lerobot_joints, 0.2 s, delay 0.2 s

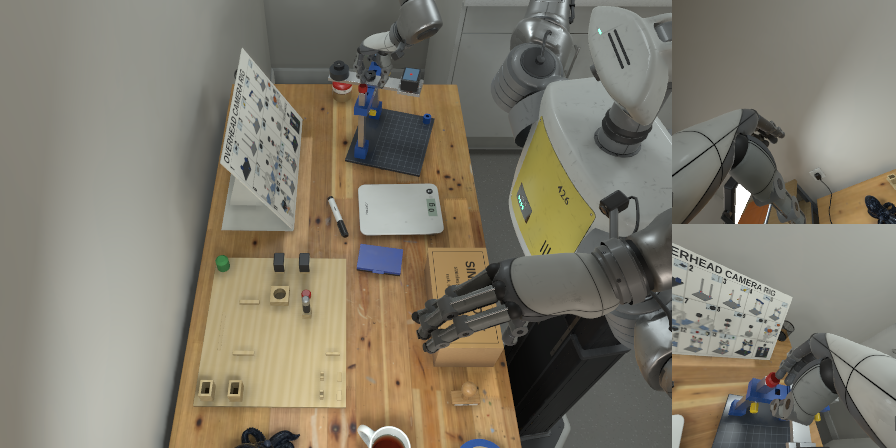R joints 93 140 -112 131 -120 54 -115, 302 -572 286, -1 2 -100, 71 -71 -2, 29, tips 15 28 134, 26 74 135, 7 73 136, -11 44 71. L joints 62 107 4 133 -87 87 -122, 384 288 658, 49 3 -87, -87 -1 -49, 104, tips 9 10 133, 25 -112 135, 6 -113 135, -11 -113 131. Torso joints 924. Base. Camera 571 540 1229, -9 -58 -81, -99 16 0
{"right_j1.pos": 93.1, "right_j2.pos": 140.2, "right_j3.pos": -111.7, "right_j4.pos": 130.6, "right_j5.pos": -119.9, "right_j6.pos": 54.5, "right_j7.pos": -114.6, "right_grip.pos": 28, "right_thumb_x.pos": 14.8, "right_thumb_y.pos": 27.8, "right_thumb_z.pos": 134.4, "right_index_x.pos": 25.7, "right_index_y.pos": 73.6, "right_index_z.pos": 135.5, "right_middle_x.pos": 6.7, "right_middle_y.pos": 73.1, "right_middle_z.pos": 135.7, "right_ring_x.pos": -11.1, "right_ring_y.pos": 43.6, "right_ring_z.pos": 71.4, "left_j1.pos": 62.0, "left_j2.pos": 106.6, "left_j3.pos": 4.5, "left_j4.pos": 132.6, "left_j5.pos": -87.0, "left_j6.pos": 86.9, "left_j7.pos": -122.4, "left_grip.pos": 100, "left_thumb_x.pos": 8.8, "left_thumb_y.pos": 10.0, "left_thumb_z.pos": 133.1, "left_index_x.pos": 24.9, "left_index_y.pos": -112.4, "left_index_z.pos": 134.8, "left_middle_x.pos": 6.5, "left_middle_y.pos": -112.6, "left_middle_z.pos": 135.3, "left_ring_x.pos": -11.3, "left_ring_y.pos": -113.2, "left_ring_z.pos": 131.3, "t1.pos": 923.5, "forward.pos": 0.0, "left.pos": 0.0, "turn_left.pos": 0.0}

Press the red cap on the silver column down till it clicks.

{"right_j1.pos": 91.9, "right_j2.pos": 139.6, "right_j3.pos": -111.4, "right_j4.pos": 130.5, "right_j5.pos": -120.2, "right_j6.pos": 53.6, "right_j7.pos": -113.9, "right_grip.pos": 29, "right_thumb_x.pos": 15.3, "right_thumb_y.pos": 27.8, "right_thumb_z.pos": 134.5, "right_index_x.pos": 25.7, "right_index_y.pos": 74.3, "right_index_z.pos": 135.5, "right_middle_x.pos": 6.7, "right_middle_y.pos": 73.0, "right_middle_z.pos": 135.7, "right_ring_x.pos": -11.1, "right_ring_y.pos": 43.3, "right_ring_z.pos": 70.8, "left_j1.pos": 62.2, "left_j2.pos": 106.7, "left_j3.pos": 4.3, "left_j4.pos": 132.6, "left_j5.pos": -86.9, "left_j6.pos": 86.7, "left_j7.pos": -122.4, "left_grip.pos": 100, "left_thumb_x.pos": 8.8, "left_thumb_y.pos": 10.0, "left_thumb_z.pos": 133.1, "left_index_x.pos": 24.9, "left_index_y.pos": -112.4, "left_index_z.pos": 134.9, "left_middle_x.pos": 6.5, "left_middle_y.pos": -112.6, "left_middle_z.pos": 135.3, "left_ring_x.pos": -11.3, "left_ring_y.pos": -113.2, "left_ring_z.pos": 131.3, "t1.pos": 923.9, "forward.pos": 0.0, "left.pos": 0.0, "turn_left.pos": 0.0}
